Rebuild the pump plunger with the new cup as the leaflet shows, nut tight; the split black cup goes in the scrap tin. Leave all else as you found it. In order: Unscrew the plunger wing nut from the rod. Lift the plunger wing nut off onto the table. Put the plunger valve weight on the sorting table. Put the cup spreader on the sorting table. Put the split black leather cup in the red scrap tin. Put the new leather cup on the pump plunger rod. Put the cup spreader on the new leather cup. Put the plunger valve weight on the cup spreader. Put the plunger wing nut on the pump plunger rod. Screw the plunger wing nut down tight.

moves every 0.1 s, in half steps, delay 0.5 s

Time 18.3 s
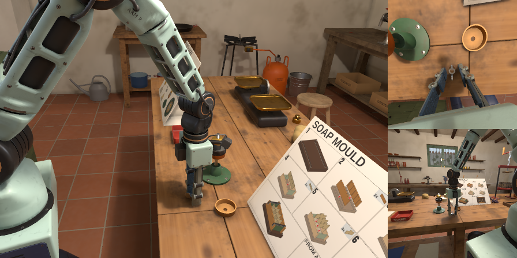C528 R499640411500600500532500405036e458502373

R516404526506490488500
R518410530506490488500
R524418537507492486500
R530438551507492486500
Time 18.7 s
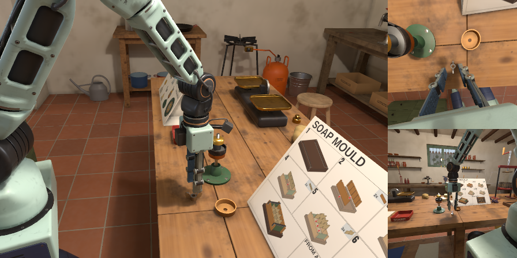C528 R501622413504600502534500406036e447495370

R542462567507490486500
R545484570505490487500
R543494565504492488500
R531502550505496491500
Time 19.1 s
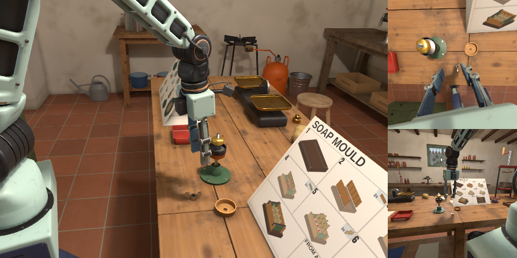C528 R504605419513599506540501408060e434489369

R518512530503498495500
R509516514
R504514505
R502510501
